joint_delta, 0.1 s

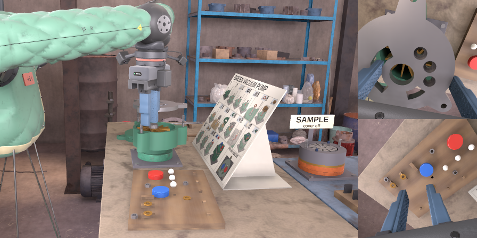R joints -25 94 38 126 100 -98 69, 541 -505 204, 0 0 -100, 50 87 0, 28. L joints 110 10 -98 109 -73 79 97, 568 -204 185, 0 -1 -100, 2 -100 1, 98. Torso joints 547. Camera 508 -1324 389, 12 97 -22, 99 -11 3

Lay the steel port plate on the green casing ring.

R500500500500500501500500 L496491495496494496501487
